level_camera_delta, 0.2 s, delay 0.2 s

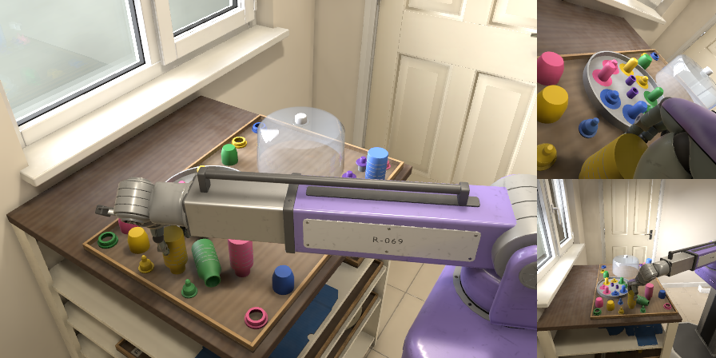R -226 753 779, 0 100 0, 27 0 96, 45, tips 15 18 122, 21 78 123, 4 77 123, -12 73 120, -28 75 107. Base. Camera 856, -2 61 79, 100 3 0

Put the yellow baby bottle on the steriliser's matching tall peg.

R501434508500501500485t500508499i499496500m500495499r500499500l500500500 B500500500
